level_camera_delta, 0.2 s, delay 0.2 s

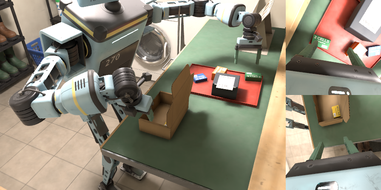R -37 626 737, 18 91 38, 90 0 -44, 65. L 500 718 1238, -4 96 -26, -100 -1 9, 96. Base. Camera 1662, -3 59 81, 100 5 0

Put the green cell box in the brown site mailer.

R500500500500500500500 L557501501500516499500 B500500500
